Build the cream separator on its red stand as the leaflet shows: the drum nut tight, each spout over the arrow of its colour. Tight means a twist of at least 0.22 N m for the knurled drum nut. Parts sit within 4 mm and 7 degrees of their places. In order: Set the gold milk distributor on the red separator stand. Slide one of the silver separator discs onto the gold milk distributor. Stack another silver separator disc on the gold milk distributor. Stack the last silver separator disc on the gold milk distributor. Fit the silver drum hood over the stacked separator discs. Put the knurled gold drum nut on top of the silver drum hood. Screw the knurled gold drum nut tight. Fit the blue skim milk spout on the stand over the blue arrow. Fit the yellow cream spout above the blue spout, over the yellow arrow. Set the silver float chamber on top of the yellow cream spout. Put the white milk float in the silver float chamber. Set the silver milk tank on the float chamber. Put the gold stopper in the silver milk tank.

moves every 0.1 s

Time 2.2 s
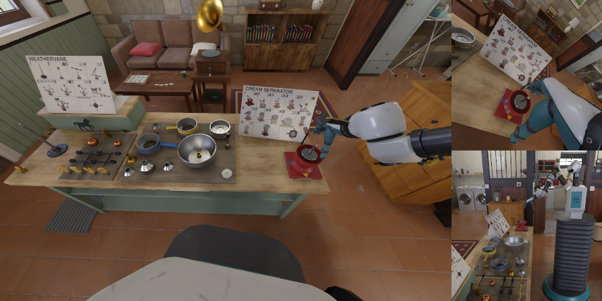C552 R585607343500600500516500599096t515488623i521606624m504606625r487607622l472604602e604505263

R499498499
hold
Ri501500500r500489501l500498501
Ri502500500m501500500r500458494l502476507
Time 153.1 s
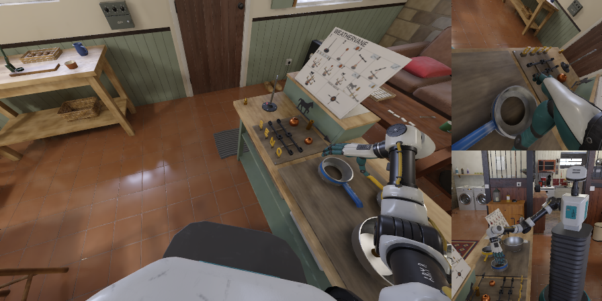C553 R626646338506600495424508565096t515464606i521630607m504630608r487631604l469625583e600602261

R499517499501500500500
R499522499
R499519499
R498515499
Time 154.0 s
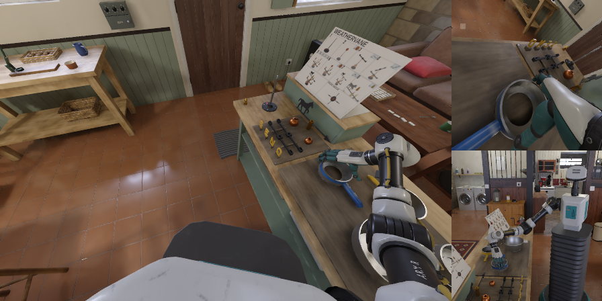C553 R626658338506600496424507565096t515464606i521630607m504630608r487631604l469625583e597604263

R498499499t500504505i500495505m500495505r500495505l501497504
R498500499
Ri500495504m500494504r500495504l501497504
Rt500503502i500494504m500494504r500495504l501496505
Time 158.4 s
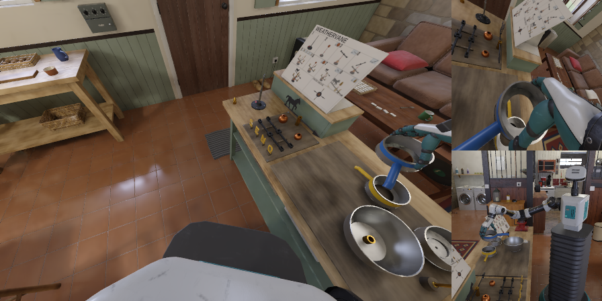C553 R651607329499600493518507598096t515477617i521617617m504616620r487611619l472609599e619586241

B500499447
Rt497520506i498490504r502492502 B501499440
B501500433
R498497499 B500500428
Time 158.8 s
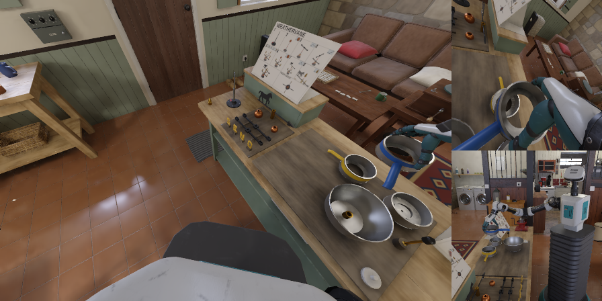C553 R651607329499600493518507598096t515477617i521617617m504616620r487611619l472609599e618586243

B500499423
B500499420
Rt497519506i498491503 B500499416
B500499416
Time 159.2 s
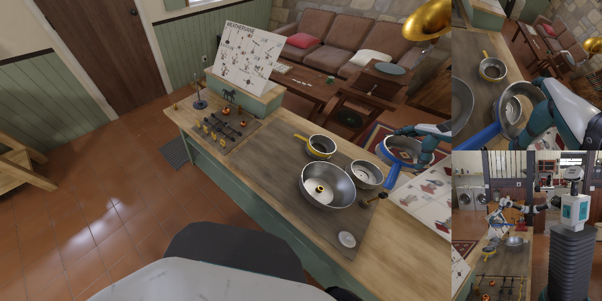C553 R651607329499600493518507598096t515477617i521616617m504616620r487611619l472609599e618586243

B501500417
B501500417
B500499420
B500499423
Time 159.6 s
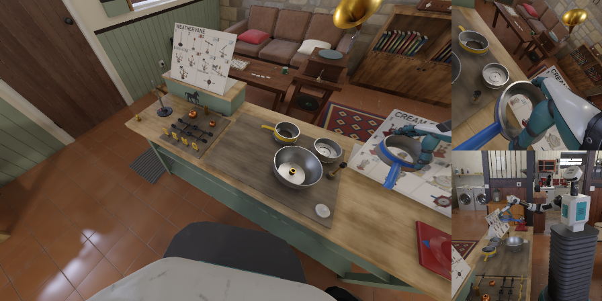C553 R651607329499600493518507598096t515477617i521616617m504616620r487611619l472609599e619586243

B500499427
B501500431
B500500438
B500500446
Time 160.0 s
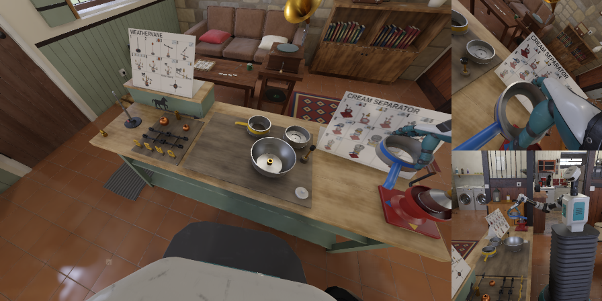C553 R651607329499600493518507598096t515477617i521616617m504616620r487611619l472609599e618586242

Ri499493503r502492503 B500499454
B501499462
B500500470
Rt497519506r501493502 B500500480
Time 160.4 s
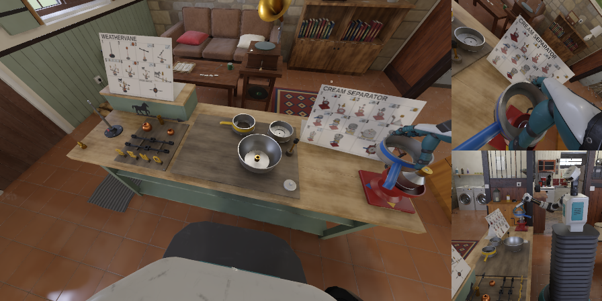C553 R651607329499600493518507598096t515477617i521616617m504616620r488611620l472609599e618586240

B500500490
hold
hold
hold
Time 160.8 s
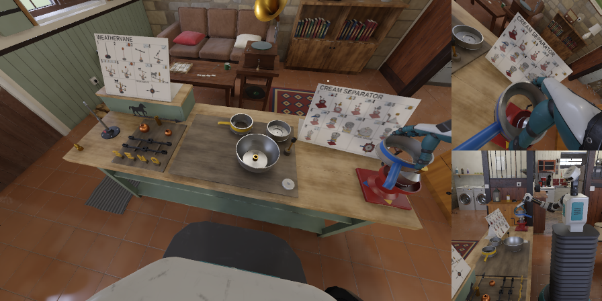C553 R651607329499600493518507598096t515477617i521617617m504616620r487611620l472609599e619586239

hold
Rt498518506m501487503
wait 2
R504497498500507500500
R510497496500514500500
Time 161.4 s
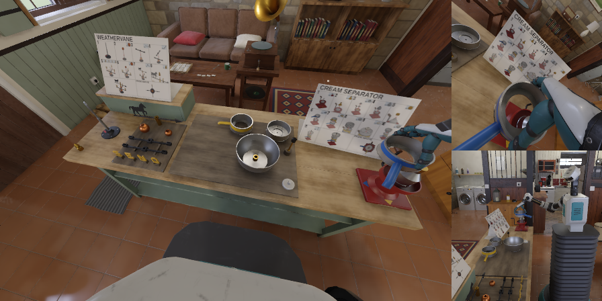C553 R652607329499600493524507597096t515476617i521616617m504615621r487611620l472609599e619586239

R513498495500518500500
R514498495500518500500t497518505i499494502
R513498496500518500500
R513497496500518500500
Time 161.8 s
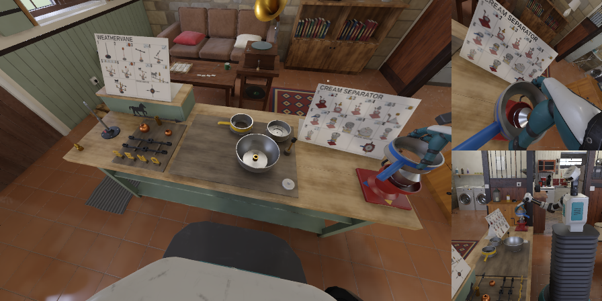C553 R658607327497600494548506588096t516477617i521617617m504616621r487611620l472609599e618587240

R513497496500518500500r502492503
R513497495499518500500
R512498495500518500500
R512498496500518500500r501493502
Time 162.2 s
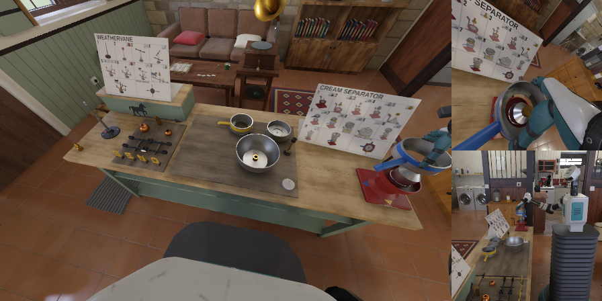C553 R664607326495600495569507572096t516477617i521617617m504616621r488611620l472609599e616589243

R513497496500517500500
R513497496500518500500
R513497495500518500500
R513498495499518500500
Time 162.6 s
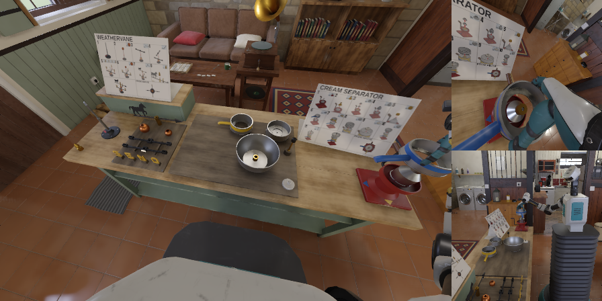C553 R670606324494600497585507552096t516477617i521617617m504616621r487611620l472609599e614591249

R513497495499517500500
R511498496500516499500
R506497497500511499500
hold
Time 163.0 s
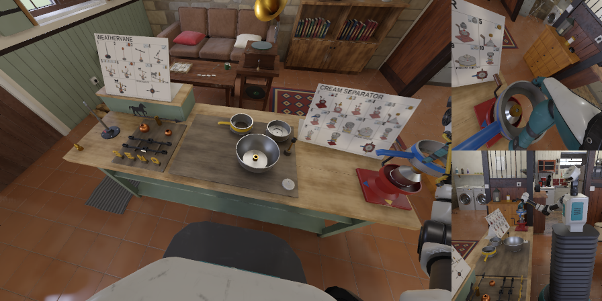C553 R674607323494600497593507535096t516477617i521617617m504616621r487611620l472609599e612591255

R499497498
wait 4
R499497499
hold
hold
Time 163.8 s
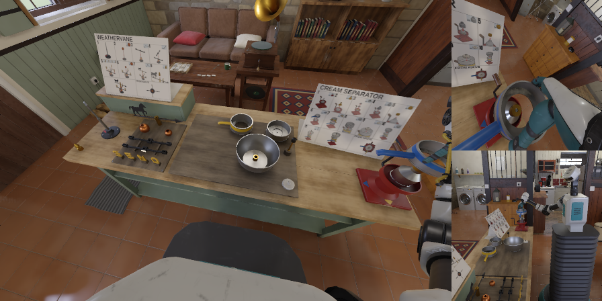C553 R674606323494600497593507535096t516477617i521617617m504616621r487611620l472609599e612591256

R500505497502500500500
R502515495503500500500
R502527495
R501532497
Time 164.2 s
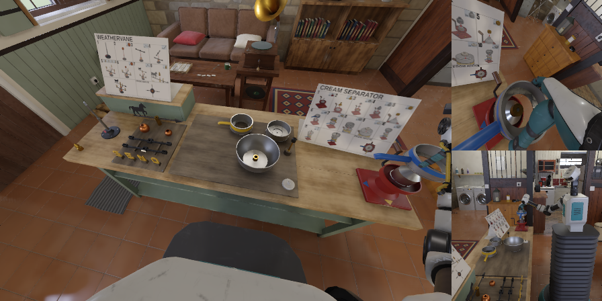C553 R676613322494600500593506535096t516477617i521617617m504616621r487611620l472609599e612593251

R498536499t496516505m500486503r502492502
R498535499
R498530499
R499523499
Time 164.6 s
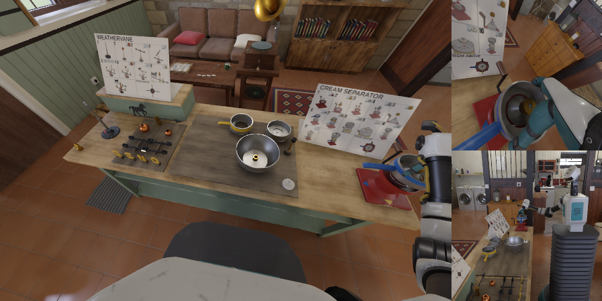C553 R675628322494600500593506535096t516477617i521617617m504616621r488611620l472609599e610598249

R499511499501500500500
hold
hold
hold
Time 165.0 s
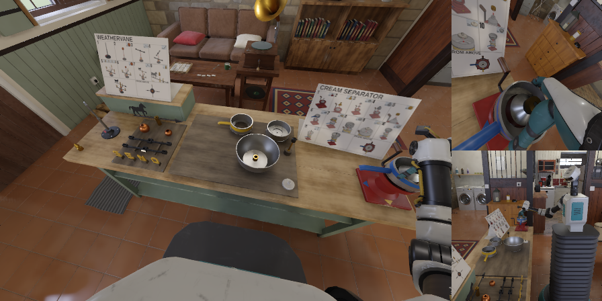C553 R676631322494600500593506536096t516477617i521617617m504616621r488611620l472609599e609599248

hold
R499499499
R499500499501500501500
R498501499502500501500
R498502499
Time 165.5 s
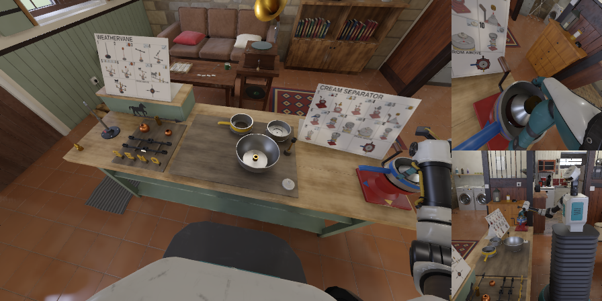C553 R675633322493600502593506536096t516477617i521617617m504616621r488611620l472609599e609599247

R498503499
R499503499
R499504499
R499503499
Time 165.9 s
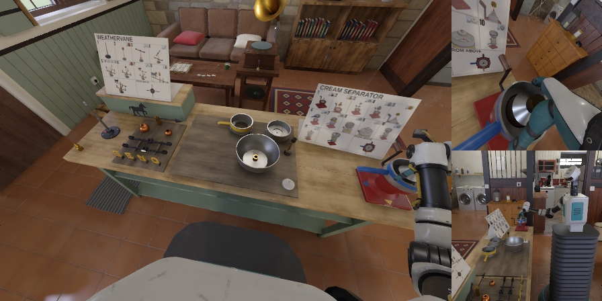C553 R676635322493600502593505536096t516477617i520617617m504616621r488611620l472609599e609600247

R498501499
hold
hold
R499498499
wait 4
Ri500494503r501492503
Rt498509504i500497502m500493502r500496501
R498498500t500499500i500499500m500500501r500499500
R498497500t500498499i500502498m500502498r500502498l500502498
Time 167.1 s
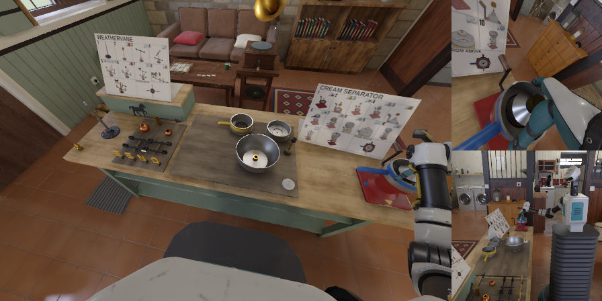C553 R676635322493600502593505536096t515475617i521617617m504617621r487611619l472609599e609600247

Rt504497497i500504496m500504496r500504497l500504497
Rt500493495i500511492m500510491r501517488l499513487
Rt498488488i500510493m500513488r500519485l497516484
R499490499t498492491m500509491r500513489
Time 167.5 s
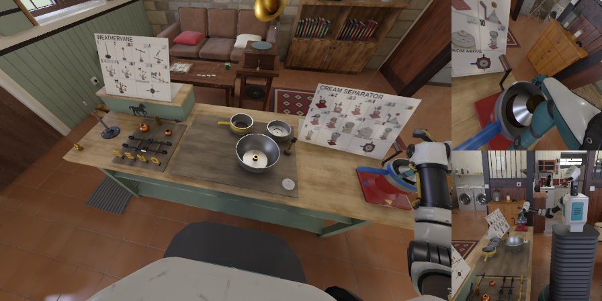C553 R676635322493600502593506536096t516467611i521627609m504627612r488627608l471620589e609600247

R499475498t499497495i500502498m500504496r500504496
R498461500i500501499l500501498
R495452502
R484458511499501500500
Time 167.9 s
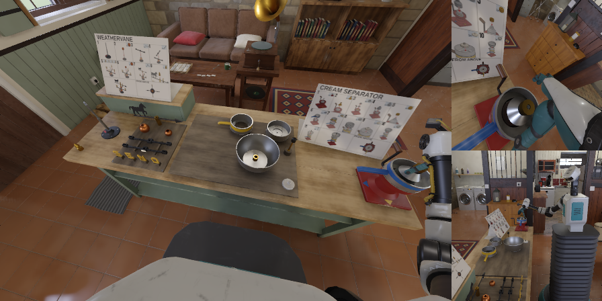C553 R675622323493600502593506535096t515464606i521629607m504631608r488631604l469625583e611596248

R470473522498503500500l500500501
R459489530497505501500
R457496532496506501500
R467498524497505500500
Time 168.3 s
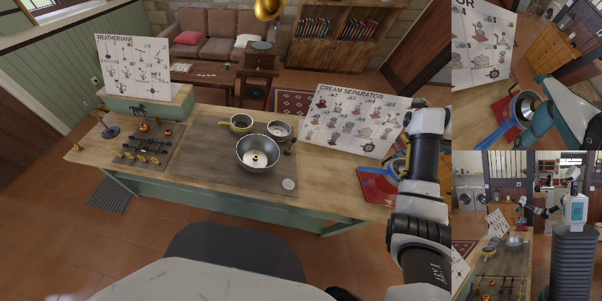C553 R661615333492600499595508529096t515464606i521629607m504631608r488631604l469625584e602598264

R483498511l500500499
hold
R500498498l500501499
hold
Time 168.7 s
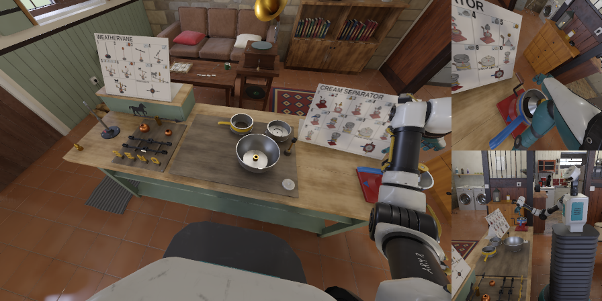C553 R657615336493600498596508527096t515464606i521629607m504631608r488631604l469625583e599599268

B500500501
B501504507
B503511520
B504520535
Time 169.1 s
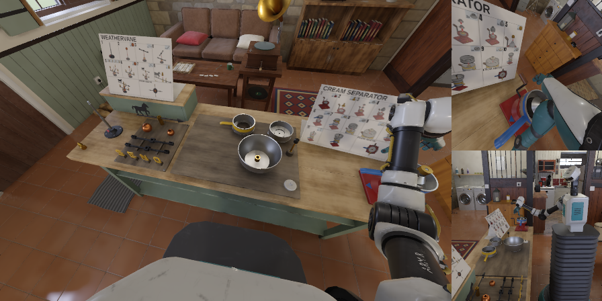C553 R657615337492600498596508527096t515464606i521629607m504631608r488631604l469625583e597599269

B505528548
B507534559
B508538568
B507541573
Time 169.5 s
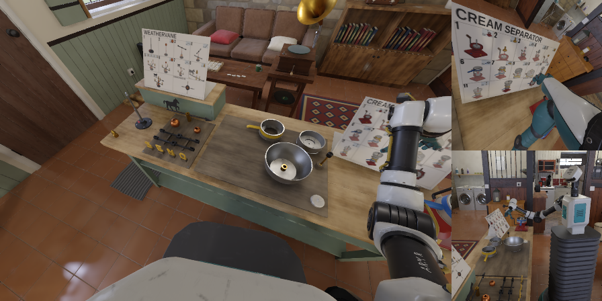C553 R656615337493600498596508527096t515464606i521629607m504631608r488631604l469625583e598599268

B507542576
B507541574
B507540570
B507537565
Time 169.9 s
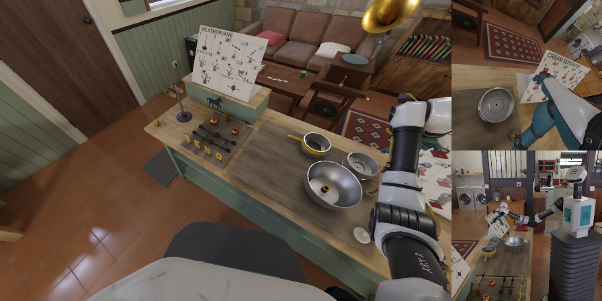C553 R657615336493600498596508527096t515464606i521629607m504631608r488631604l469625583e599599267

B506530555
B505523542
B503516528
B502508513
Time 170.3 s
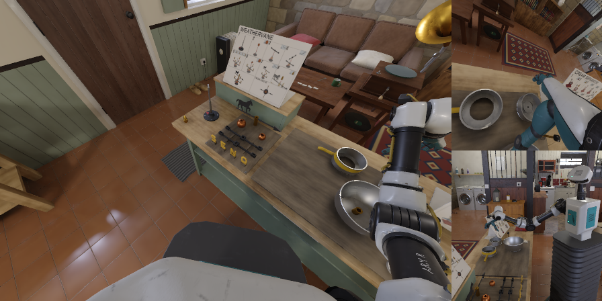C553 R658615336493600498596508527096t515464606i521629607m504631608r488631604l469625583e600599267

hold
hold
hold
hold
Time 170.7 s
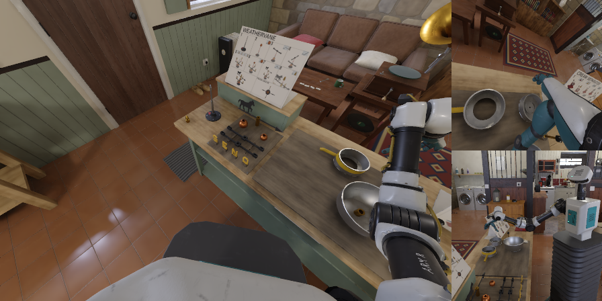C553 R657615336492600498596508527096t515464606i521629607m504631608r488631604l469625583e598599268

hold
hold
hold
hold
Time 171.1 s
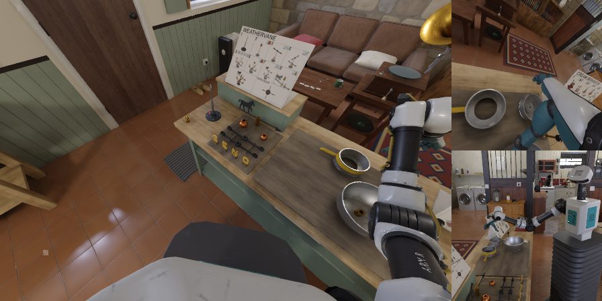C553 R657615336493600498596508527096t515464606i521629607m504631608r488631604l469625583e599599268

R493510504500501500500
R485523509500502500500
R478534514500503500500
R477537515500504499500
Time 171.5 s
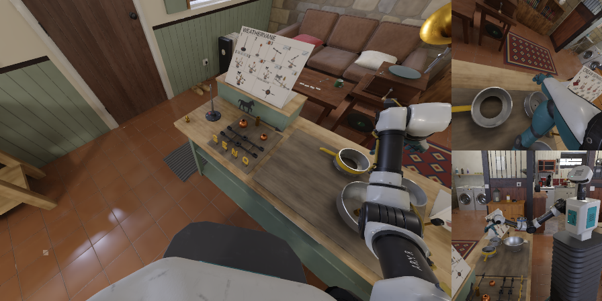C553 R653623340492600498597508525096t515464606i521629607m504631608r488631604l469625583e593603270

R476541516500505499500
R476541515500504500500
R479536514500504500500
R483528511
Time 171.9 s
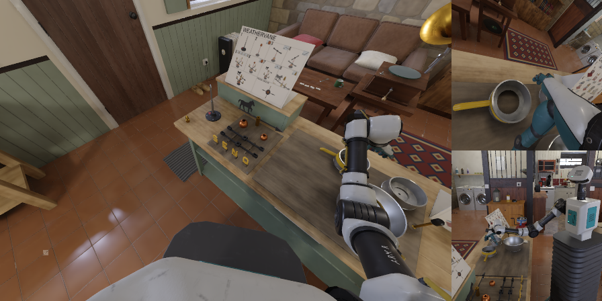C553 R644640346492600498598508519096t515464606i521629607m504631608r488631604l469625583e584608273

R489516507501502499500
hold
hold
hold
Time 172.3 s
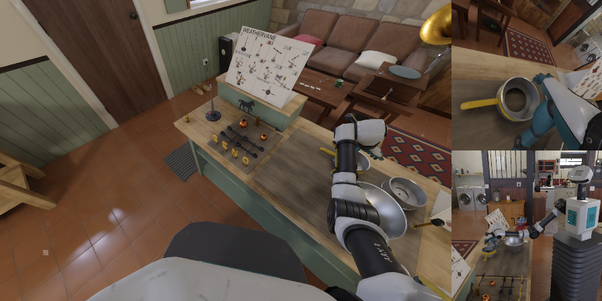C553 R641645348493600499598507517096t515464606i521629607m504631608r488631604l469625583e581609274

R507498502
R515498505
R520497507
R519497506
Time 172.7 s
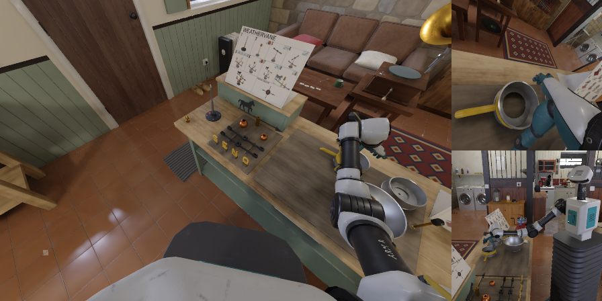C553 R646645350493600499598507517096t515464606i521629607m504631608r488631604l469625583e583605278

R512497503500500500500
hold
hold
hold
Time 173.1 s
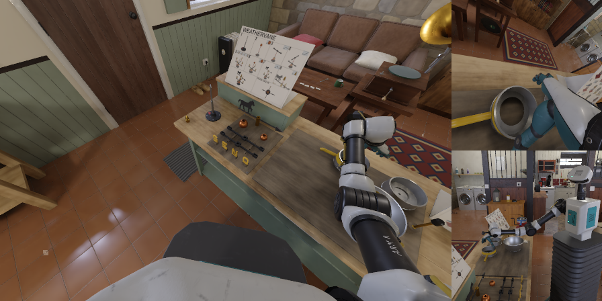C553 R650645351493600499598507517096t515464606i521629607m504631608r488631604l469625583e584602280

R498511499
R498524500
R498528499
R499520499
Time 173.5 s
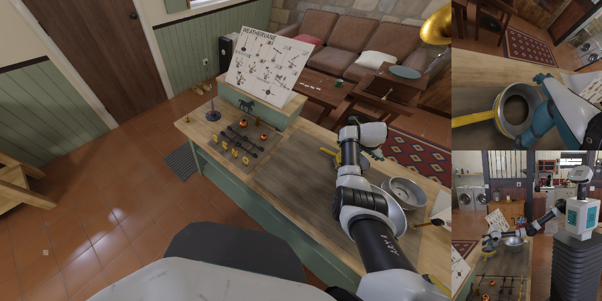C553 R649653351493600499598508517096t515464606i521629607m504631608r488631604l469625583e583602280

R499510499
R498502499
hold
hold
